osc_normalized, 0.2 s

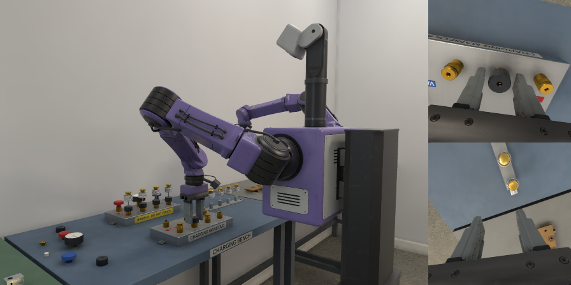R 577 -385 238, 0 0 -100, 98 -18 0, 50. L 435 119 66, 0 0 -100, 1 100 0, 44. Base. Camera -340 908 405, 65 -75 -6, -76 -65 0

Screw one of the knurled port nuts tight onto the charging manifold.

[0.000, 0.000, 0.000, 0.000, 0.000, 0.000, -0.05, 0.000, 0.000, 0.000, 0.000, 0.000, 0.005, 0.91, 0.000, 0.000, 0.000]
